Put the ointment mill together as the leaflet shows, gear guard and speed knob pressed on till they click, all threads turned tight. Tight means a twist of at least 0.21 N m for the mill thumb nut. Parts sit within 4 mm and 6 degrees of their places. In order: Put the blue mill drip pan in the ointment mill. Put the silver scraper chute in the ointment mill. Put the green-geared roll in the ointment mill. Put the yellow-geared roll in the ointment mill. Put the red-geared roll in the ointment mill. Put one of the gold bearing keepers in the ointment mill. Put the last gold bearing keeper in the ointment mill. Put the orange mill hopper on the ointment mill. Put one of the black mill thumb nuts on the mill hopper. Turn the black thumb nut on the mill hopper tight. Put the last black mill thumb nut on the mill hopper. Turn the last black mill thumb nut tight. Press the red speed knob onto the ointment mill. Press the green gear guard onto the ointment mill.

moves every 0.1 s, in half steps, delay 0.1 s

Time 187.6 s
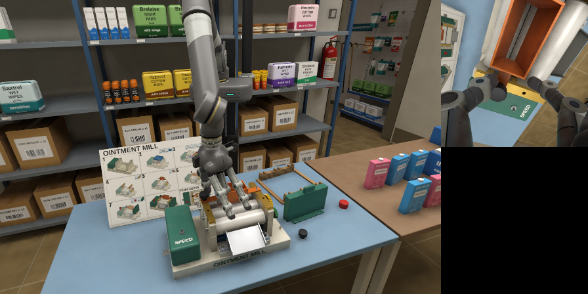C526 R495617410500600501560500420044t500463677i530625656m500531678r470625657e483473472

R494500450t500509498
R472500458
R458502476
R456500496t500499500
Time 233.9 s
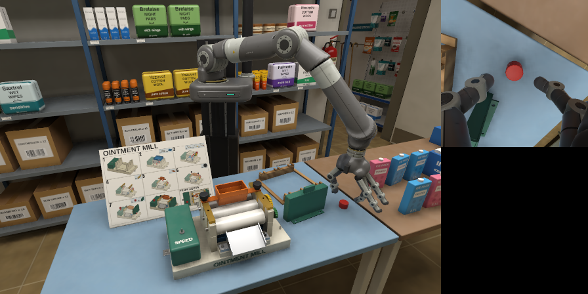C526 R623652450500600500563500422055t500459676i530624657m500538678r470622659e565513491

R500540500t500512500m500488500
R500526502t500512500m500488500
R500514500t500508500m500498500
R500504500t500506499i500498502m500491498r500502498
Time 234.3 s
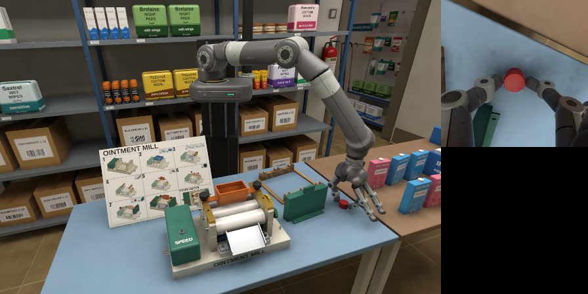C526 R623659450500600500560500420031t500471676i530624657m500526678r470622659e566519491

Rt500512496i500494505m500480493r500498501
Rt500518493i500493506m500468487r500495504
Rt500519492i500492506m500469486r500493505
Rt500520492i500492506m500468486r500495504
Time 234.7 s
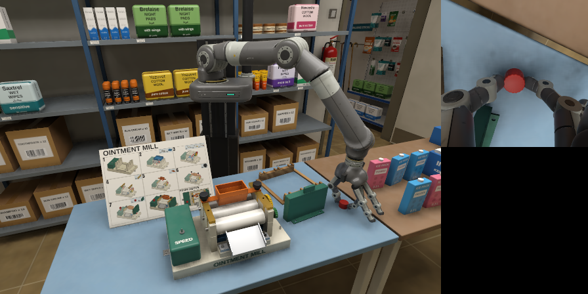C526 R623659450500600500561500420027t500473675i530618663m500524678r470613667e566519491

R500500500t500520493i500492506r500497502
R500494500i500492505r500499501
R498466500i500492505
R494430496i500492505r500497502
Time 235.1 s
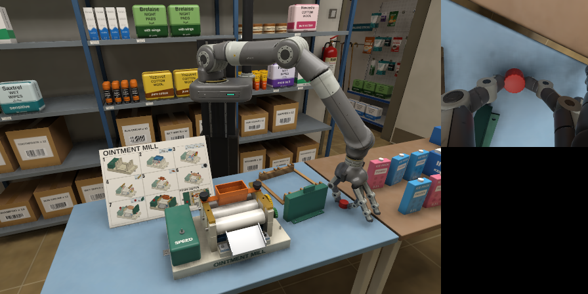C526 R623656450500600500561500420026t500474675i530607670m500524678r470609669e566516491

R480400488i500492505r500498501
R462388480
R440396468r500498501
R420412458r500496502
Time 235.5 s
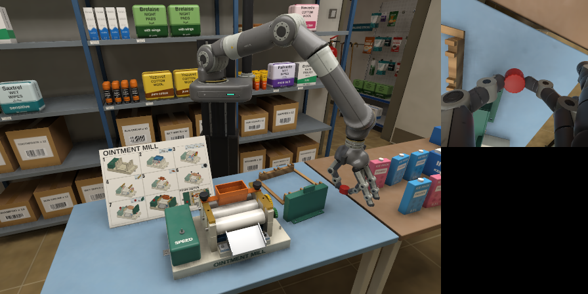C526 R615633446501600499561499420026t500474675i530600675m500524678r470607671e558495490

R404430448502498502500
R394444444r500496502
R388458442502498502500r500496502
R386468442
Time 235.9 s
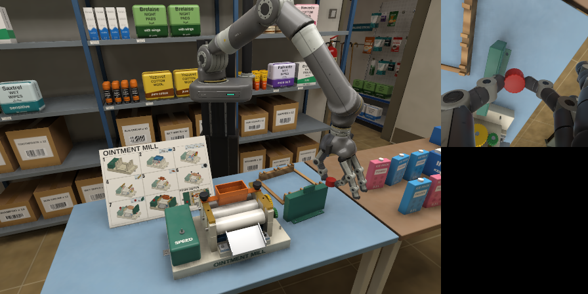C526 R592620435501600500562499421026t500474675i530600675m500524678r470602673e543481484

R384474444500498500500r500496502
R384474444500496500500
R384472446
R384472450r500498501
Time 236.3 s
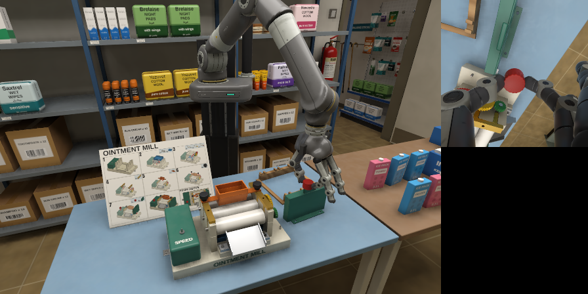C526 R566614423501600500564499423026t500474675i530599675m500524678r470598675e527474479

R384472452502498502500
R382470456
R380474458500498502500
R378478460500498500500
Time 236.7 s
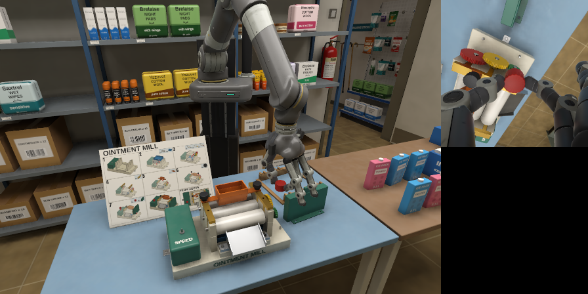C526 R540608413500600500565500424026t500474675i530599675m500524678r470597676e511469477

R376488464500498500500
R376496464
R378504464500498502500
R378510462
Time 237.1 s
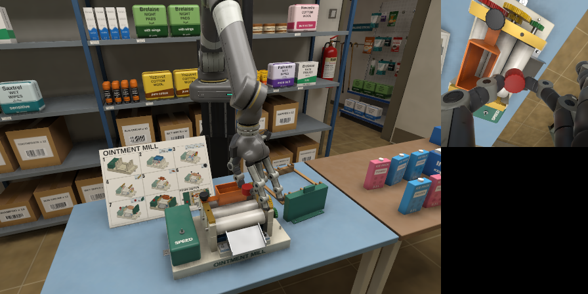C526 R512607405500600500566500425026t500474675i530599675m500524678r470597676e496469474

R378518462
R376524464500500500500
R380532464
R386540466
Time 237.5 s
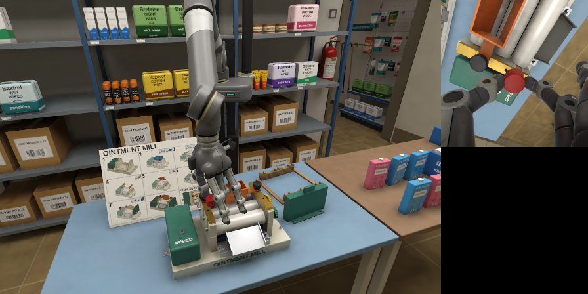C526 R485612397501600501566500425026t500474675i530599675m500524678r470597676e481477470

R406548472
R426554478
R456552486
R482544494
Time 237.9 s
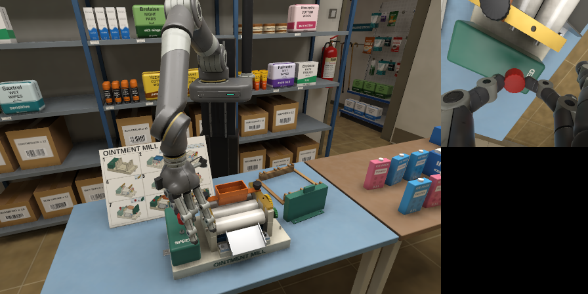C526 R468624392501600501566500425026t500474675i530599675m500524678r470597676e472488465

R498524500
R502506500
hold
R500500500
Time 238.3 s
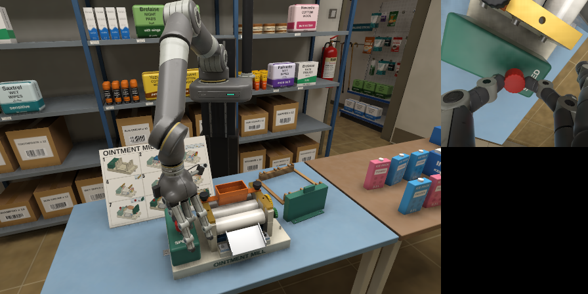C526 R467627392500600500566500425026t500474675i530599675m500524678r470597676e472491464

hold
hold
R502502500498498500500
R502504498
R500506500500500500500
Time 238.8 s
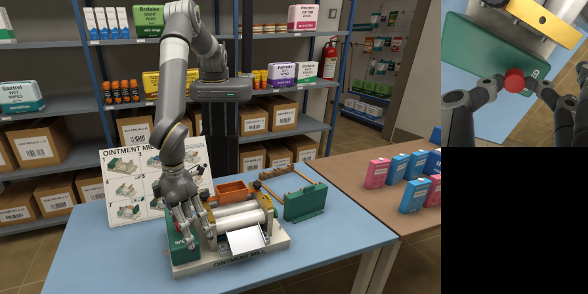C526 R468627392500600499567499426026t500474675i530599675m500524678r470597676e472491464

R500508500
R500510500
R500510500
R500508500
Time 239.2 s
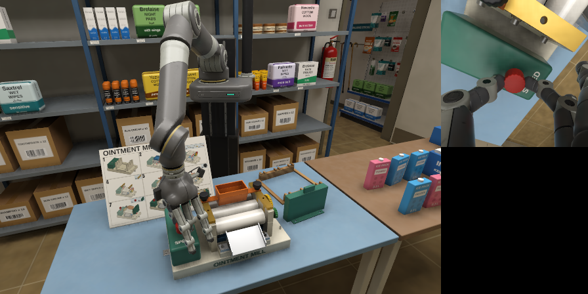C526 R468630392500600500567500426026t500474675i530599675m500524678r470597676e472492464

R500506500
R500506500
R500504500
hold
hold
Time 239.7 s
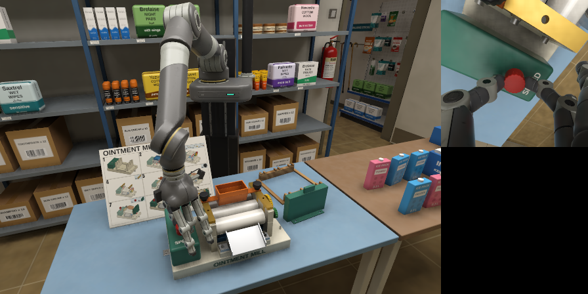C526 R468630392500600499567499426026t500474675i530599675m500524678r470597676e472493463

R500510500
R500516500
R500520500
R500524500
R500524500
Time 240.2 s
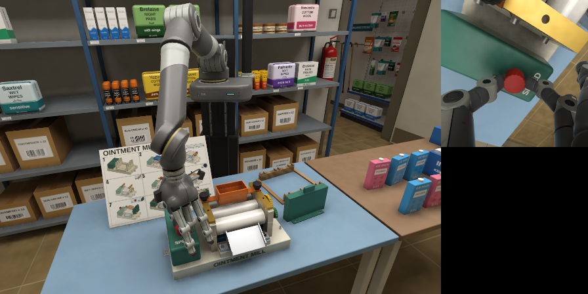C526 R468631392500600499567499426026t500474675i530599675m500523677r470597676e472494463

R500520500
R500508500
R500496500
R500496500
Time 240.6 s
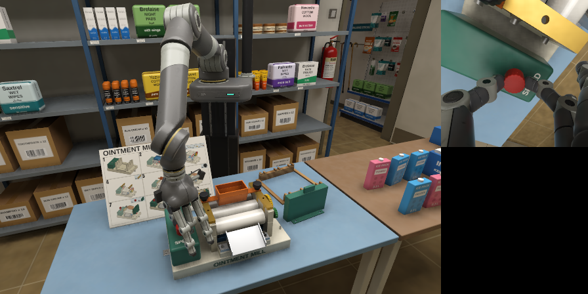C526 R468631392500600500567500426026t500473675i530599675m500523677r470597676e472493463

R498496500
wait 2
R500500500t500510497m500483495
R500502500t500500499m500499500
Rt500499500m500501500
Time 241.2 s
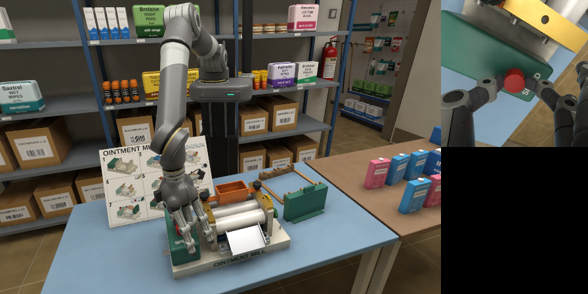C526 R468631392500600500567499426027t500473675i530599675m500524678r470597676e472493463

Rt500498500m500502500
R500496500t500497500m500503500
R500484502t500492500i500507496m500509500r500508496
R500456502500502500500t500483500i500514491m500517499r500516490
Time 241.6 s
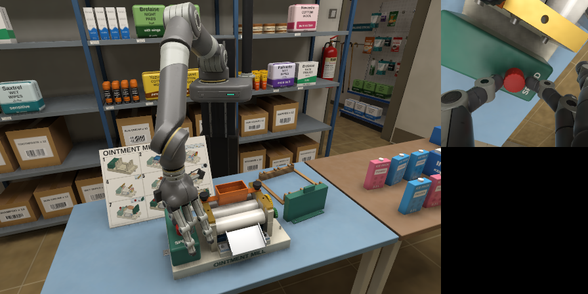C526 R468629392500600500567500426037t500469675i530601674m500529678r470599675e472492464

R504428502500508500500t500477501i500519487m500523500r500516490
R522410510500524500500t500473500m500526500r500515489
R546408522502540500500t500479500i500511491m500520500r500513490
R580430536502550500500i500507494r500510492
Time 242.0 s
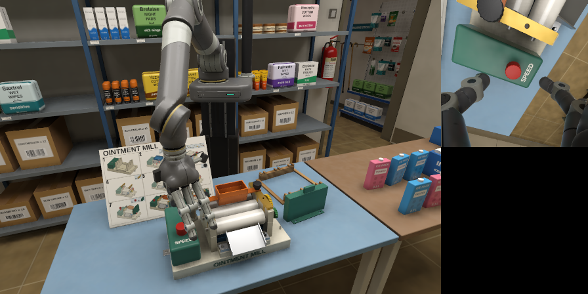C526 R473611394500600499553499415091t500442676i530619661m500557678r470618662e477478470

R606458546502552500500i500505496
R616482552502552502500r500503498
R618496552502552500500
R620504554500552500500
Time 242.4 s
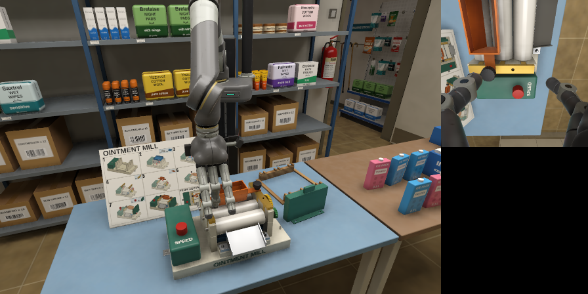C526 R497605405500600499514499401101t500436676i530625657m500561678r470625657e494467476

R618504554500554500500
R620504554500552500500
R620504552500552500500
R618506552502552500500
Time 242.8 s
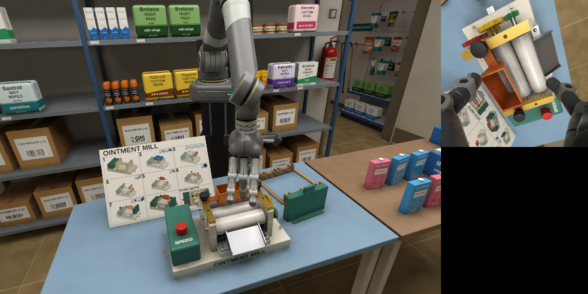C526 R524606416499600499473499404102t500436676i530625657m500561678r470625657e514464482

R618506552500552500500
R618506554500552500500
R618506554500552500500
R618512552500552500500
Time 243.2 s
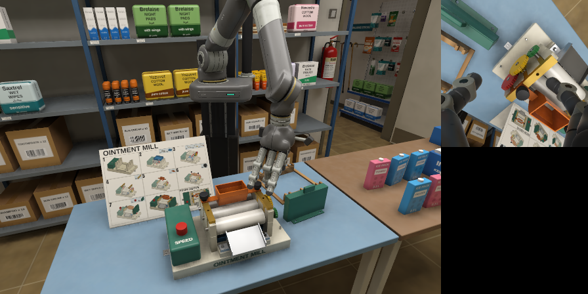C526 R551608428499600499437499423102t500436676i530624657m500561678r470625657e533464491

R614518552498550500500
R604522548498546500500
R590524540498540500500
R568526530500532498500
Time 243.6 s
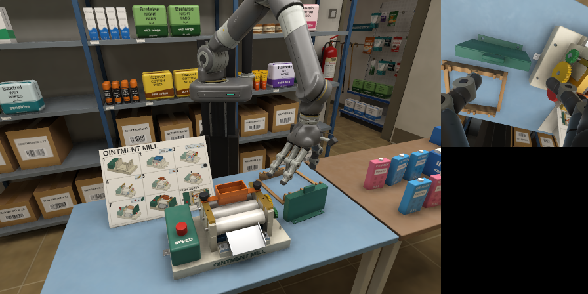C526 R574612438498600499413498450102t500436676i530624657m500561678r470625657e550470499

R546522520500522498500
R522512510500512500500
hold
hold
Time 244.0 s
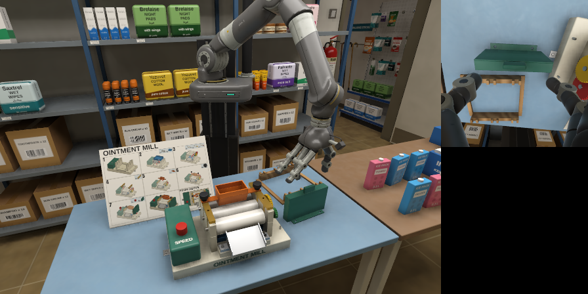C526 R581616441498600499408498461102t500436676i530624657m500561678r470625657e554473502

hold
R500516498t500506500m500496500
R500532498500498498500t500513500m500488500
R498546498m500488500
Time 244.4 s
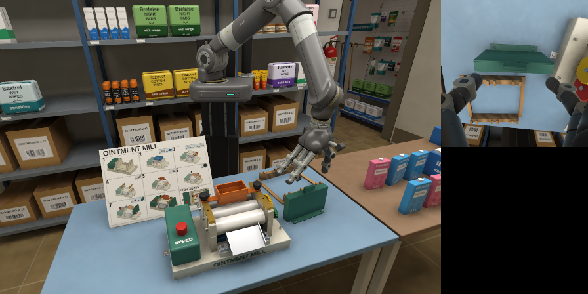C526 R581619441498600500408498460092t500441676i530624657m500557678r470625657e555476500

R496552496m500488500
R498550500t500504500m500488500
R500540500t500504500m500488500
R500526500t500511500m500488500
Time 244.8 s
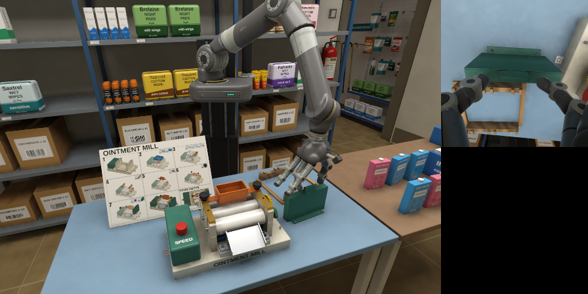C526 R581630440499600500409499459069t500449676i530624657m500542678r470625657e557483496

R498514500t500512500m500488500
Rt500512500m500495500
R500500500t500512500m500495500
Rt500501499m500496499
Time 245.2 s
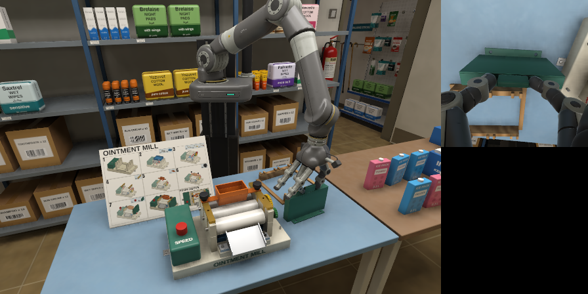C526 R580632440499600499409499460047t500462676i530624657m500533678r470625657e557484495

Rt500507498i500497502m500484496r500497502
Rt500515495i500494505m500471490r500494505
Rt500522493i500493506m500465486r500493506
R498494500i500492506m500467486r500492506
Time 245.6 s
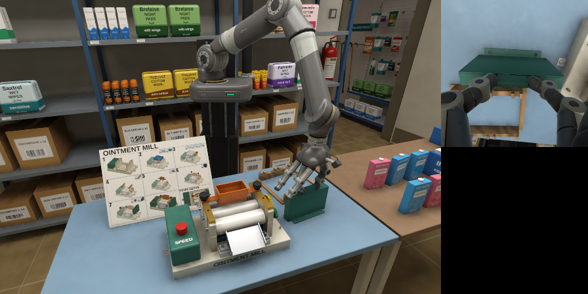C526 R580632440499600499409499460043t500462675i530619662m500529677r470620661e557484495

R498474500500492500500t500525493i500492506m500465486r500492506
R498448500500480500500t500524493i500492506r500492506
R492428502500462500500i500492505r500492505
R482420504500446500500i500492505m500464486r500492505
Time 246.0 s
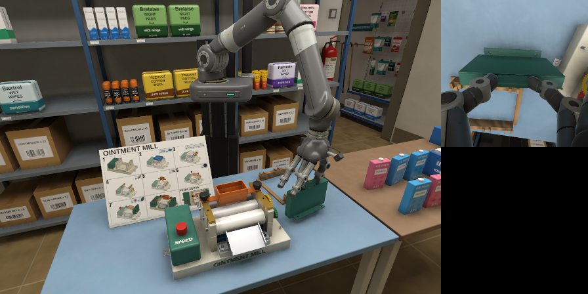C526 R580622440499600499416499445043t500463675i530609669m500529677r470610669e553476497

R468422502500440500500r500494504
R456430496502438500500i500494503r500493504
R446446482502438500500
R440464466502438500500i500495503r500498501
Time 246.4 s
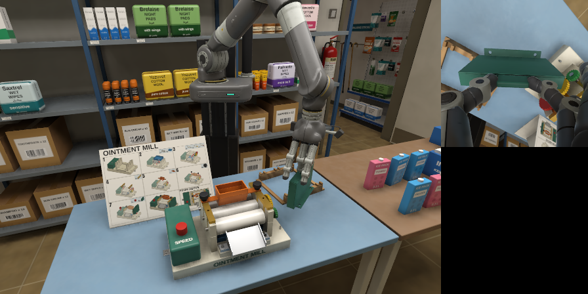C526 R571607439500600498451499413043t500463675i530601673m500529678r470601674e540463497

R438490456500436500500i500495502r500498501
R438516454500438500500
R440536460502438502500
R442544468500440500500i500498501r500498500
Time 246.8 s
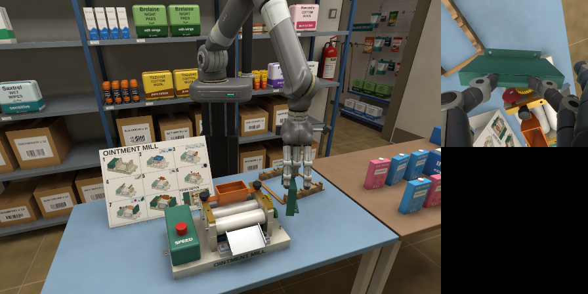C526 R557609430500600499499499400043t500463675i530596675m500529678r470599675e528464488

R444540476500448500500
R444530482500458500500r500498501
R452518486498476500500r500497501
R460512488
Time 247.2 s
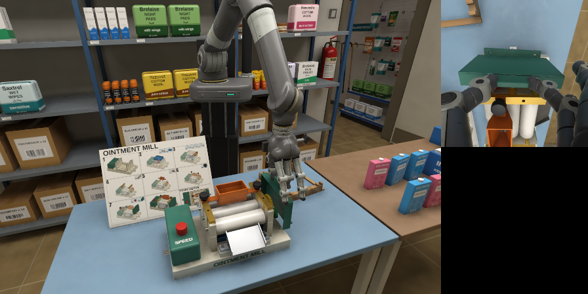C526 R545616425501600499530499405043t500463675i530595676m500529678r470597676e519468480

R478506494500500500500
hold
hold
hold
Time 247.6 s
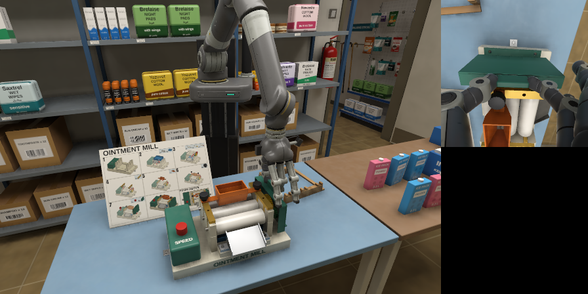C526 R542617424501600499530499405043t500463675i530595676m500529678r470594676e517469479

R500498500
R498498498
R496500498
R494502498
